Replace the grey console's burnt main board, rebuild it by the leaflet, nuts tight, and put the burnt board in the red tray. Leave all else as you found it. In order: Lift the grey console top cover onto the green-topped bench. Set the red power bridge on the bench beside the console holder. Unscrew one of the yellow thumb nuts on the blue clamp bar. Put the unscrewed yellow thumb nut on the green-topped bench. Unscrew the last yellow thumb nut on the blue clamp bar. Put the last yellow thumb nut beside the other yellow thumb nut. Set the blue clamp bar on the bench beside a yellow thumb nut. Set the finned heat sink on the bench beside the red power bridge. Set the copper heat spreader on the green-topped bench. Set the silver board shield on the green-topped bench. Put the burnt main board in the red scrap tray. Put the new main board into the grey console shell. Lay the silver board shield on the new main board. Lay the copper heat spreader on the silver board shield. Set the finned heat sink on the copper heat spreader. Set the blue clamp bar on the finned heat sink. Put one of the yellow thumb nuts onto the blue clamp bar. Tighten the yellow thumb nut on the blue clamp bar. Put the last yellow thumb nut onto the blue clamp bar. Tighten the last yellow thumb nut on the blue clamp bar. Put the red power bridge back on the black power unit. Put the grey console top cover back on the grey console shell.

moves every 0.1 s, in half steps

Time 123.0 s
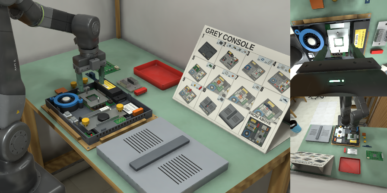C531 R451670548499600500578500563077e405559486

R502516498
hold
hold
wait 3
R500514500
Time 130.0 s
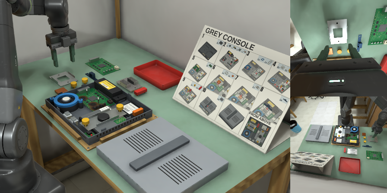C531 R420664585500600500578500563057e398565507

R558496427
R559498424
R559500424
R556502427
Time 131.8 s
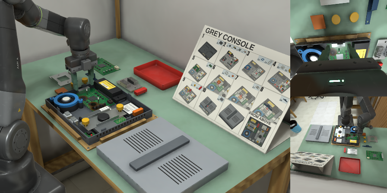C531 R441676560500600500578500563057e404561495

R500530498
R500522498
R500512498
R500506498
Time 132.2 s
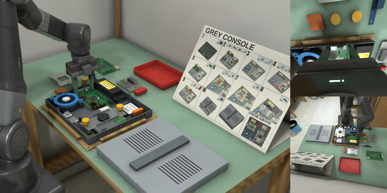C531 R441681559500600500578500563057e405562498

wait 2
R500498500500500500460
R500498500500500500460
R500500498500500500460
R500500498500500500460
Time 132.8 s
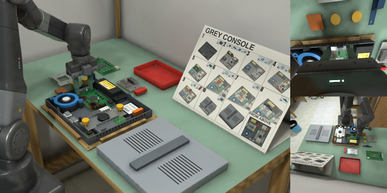C531 R441681560500600500578500563047e406562499

R500500498500500500490
R500500498500500500490
R500500498500500500490
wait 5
R500484498
R500466500
R500448500
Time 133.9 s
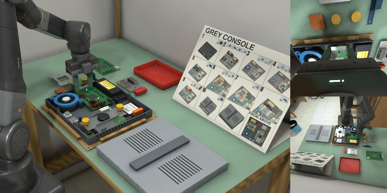C531 R441677560500600500578500563047e405562496

R502438500
R511440506
R525452519
R548472535
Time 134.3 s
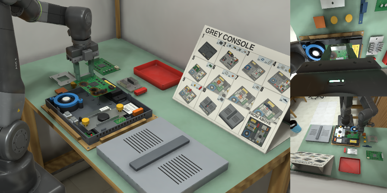C531 R444665562500600500578500563047e404561492

R566490549
R577498557
R580500561
R580498561
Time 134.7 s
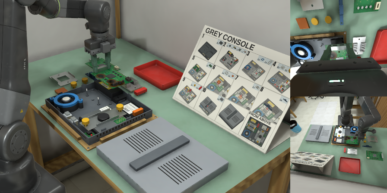C531 R460664574499600499578501563047e413566506

R580498559502500498500
R580498559
R580498559
R580498559
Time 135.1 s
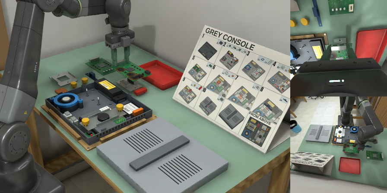C531 R478664588500600500578500563047e424575520

R578498559
R580500559
R578500559
R570502552
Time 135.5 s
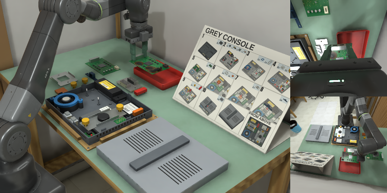C531 R496664602500600500578500563047e436590533

R557508544
R539524529
R522536515
R509532505
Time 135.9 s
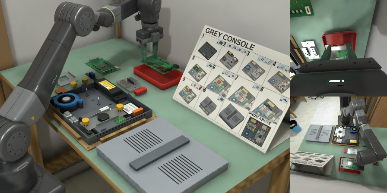C531 R505669609500600500578500563047e443602541

R502522500
hold
R498500498
hold
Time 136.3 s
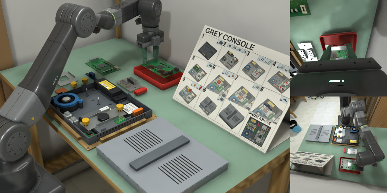C531 R506673609500600500578500563047e443602541

hold
hold
R498518498500498500500
R496536501
R496542503
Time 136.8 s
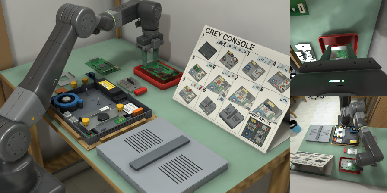C531 R505677609500600500577500564047e443603542

R496534503
R498524500
R498516498
hold
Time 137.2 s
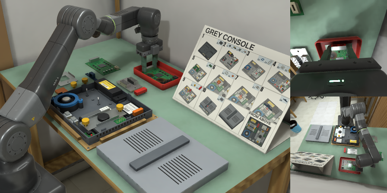C531 R505683610500600500577500564047e443605543

hold
hold
R500498498500500500510
hold
hold
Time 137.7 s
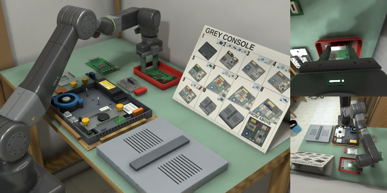C531 R505683610500600500577500564057e444605543

hold
R500496498
R500478498
R500456498
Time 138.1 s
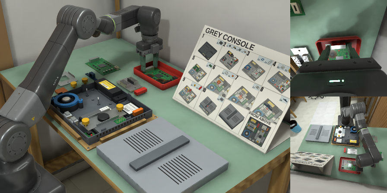C531 R505680610500600500577500564057e443605543

R500438498
R498430498500500500506
R484434504
R467448511
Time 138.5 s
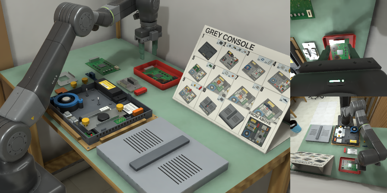C531 R503666611500600500577500564062e442602541

R443472523
R420490532
R409496538
R407498538
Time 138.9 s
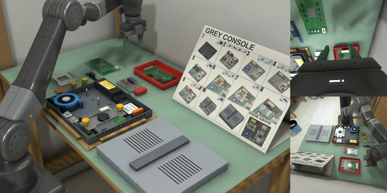C531 R485664619500600500577500564063e433598543

R405500538
R405498538500502500500
R407498538
R406498536
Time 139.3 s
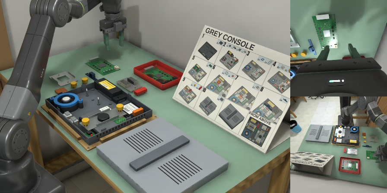C531 R464664628501600500578500563063e422596546

R408498536
R412500535
R424508532
R441516523
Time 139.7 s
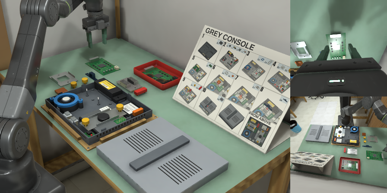C531 R446666635501600499578500563063e413597549

R464532514
R482542505
R496538499
R500522498
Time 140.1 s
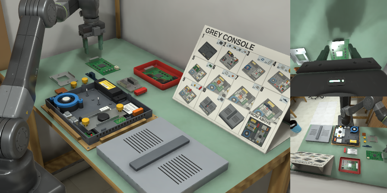C531 R442674637500600499578500563063e410599551

R502510498
hold
hold
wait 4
R499496496
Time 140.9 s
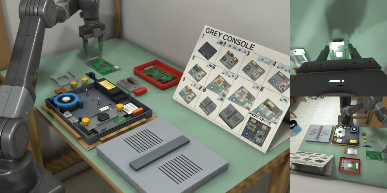C531 R442675637500600500578500563063e411599551

hold
hold
R500498498500502500500
hold
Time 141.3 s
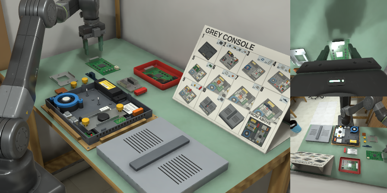C531 R442674637500600500578500562063e411599551

R500500498
R501514496
R501528494
R499536496
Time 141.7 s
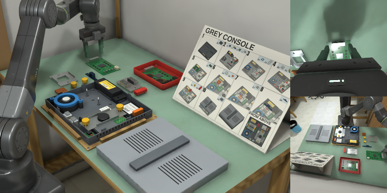C531 R442679636500600499578500562063e411600551

R499534496
R500526498
R502516498
hold
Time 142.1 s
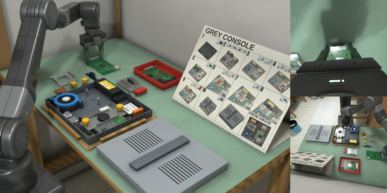C531 R442684636500600499578500562063e411601553

R499500496
R499498496502500500460
R500498498502500500460
R500498498500500500460
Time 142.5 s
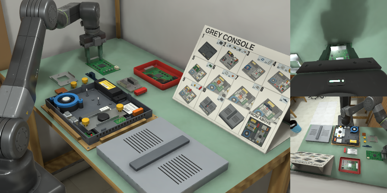C531 R442684636500600500578500562048e411601552

R500498498500500500460
R500498498500500500490
R500498498500500500490
R500498498500500500490
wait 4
R499474496
R499448496
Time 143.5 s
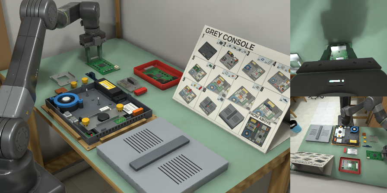C531 R442683636500600500578500562047e411600552

R501424496
R501416494
R500430476
R499452454
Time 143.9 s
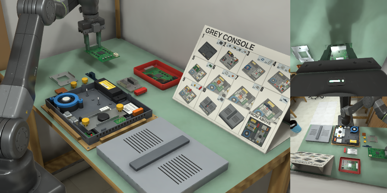C531 R442667634500600500578500562047e410595548

R499474425
R500490403
R500496391
R498498389
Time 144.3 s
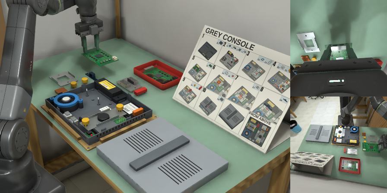C531 R442664615500600501578499562047e409580531

R498498391
R498496391
R498496391
R498498391
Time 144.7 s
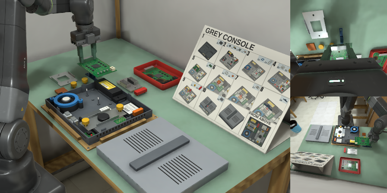C531 R442664591500600501578499562047e407568513

R498498391498498500500
R498498393
R499500401
R499508415
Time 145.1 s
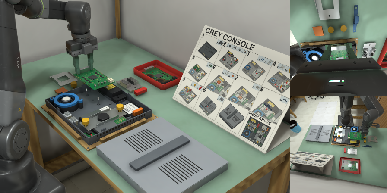C531 R441664568500600500578500563047e404561495

R500524443
R500538470
R500536488
R499526496
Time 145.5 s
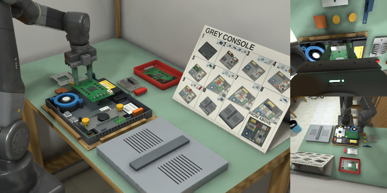C531 R441671559500600500578500563047e404561493

R500512498
hold
hold
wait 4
R500500500
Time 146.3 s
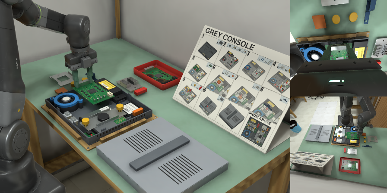C531 R441673559500600500578500563047e404561494

hold
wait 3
R498500498
R498504498
R500506500
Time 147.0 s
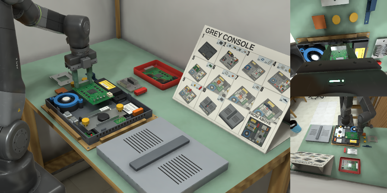C531 R441674559500600500578500563047e404561494

R500508500
R500508498
R500510498
R500510498
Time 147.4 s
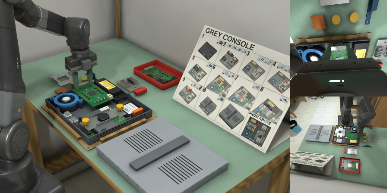C531 R441676560500600500578500563047e404561495

R500508498
R500508498
R500508498
R500508498
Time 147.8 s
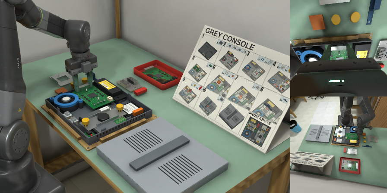C531 R441678560500600500578500563047e405562497

R500508498
R500508500
R500508500
R500508498
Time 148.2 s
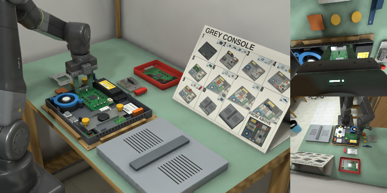C531 R441680560500600500578500563047e405562498

R500506498
hold
hold
R500502498500500500510
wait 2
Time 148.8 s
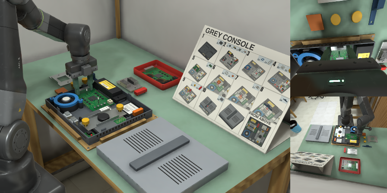C531 R441681560500600500578500563047e405562499

hold
hold
hold
R500496498
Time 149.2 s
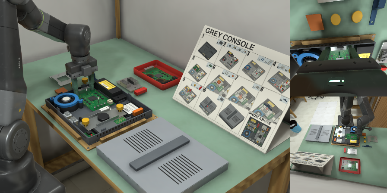C531 R441681560500600500578500563057e405563499

R500480498
R500460500
R500444500
R498436500500500500533
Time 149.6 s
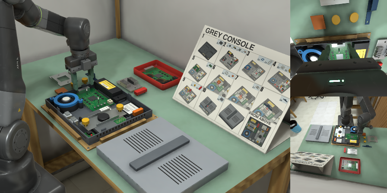C531 R441674560500600500578500563057e404561494

R489444510
R478458526
R462476546
R451490562
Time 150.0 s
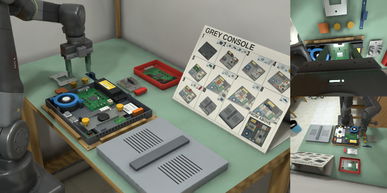C531 R436664566500600500578500563078e402560492

R444498571
R440500574
R440500572
R443502567
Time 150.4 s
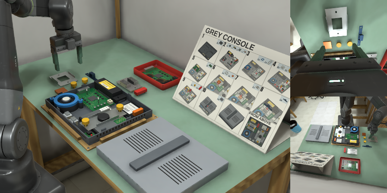C531 R423664582501600500578500563090e399563503

R452508558
R462516546
R478530528
R490540512
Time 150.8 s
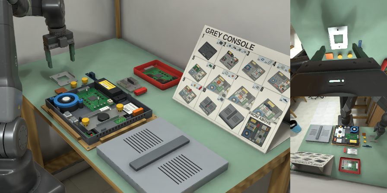C531 R415668592501600500578500563090e397567512

R498532502
R500520498
R501508496
hold
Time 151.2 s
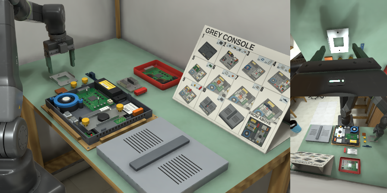C531 R414674593500600500578500563090e397568515

hold
hold
R500500498
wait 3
R502514498
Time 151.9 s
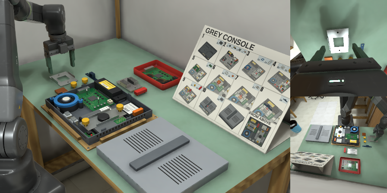C531 R414674593500600500578500563090e397568515

R502528498
R500536498
R500534498
R500526498
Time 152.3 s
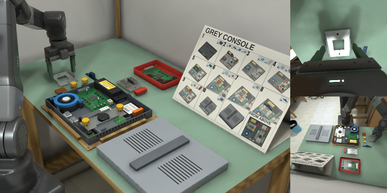C531 R414681593500600500578500563090e397570518

R502516498
hold
hold
R500498498500500500460
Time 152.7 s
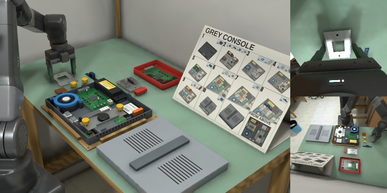C531 R414683593500600500578500563090e397571520

R500498498500500500460
R500498498500500500460
hold
R502498498502500500460
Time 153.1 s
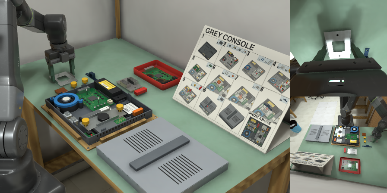C531 R414683593500600500578500563079e397571520

R502498498502500500490
R500500498500500500490
R500500498500500500490
hold
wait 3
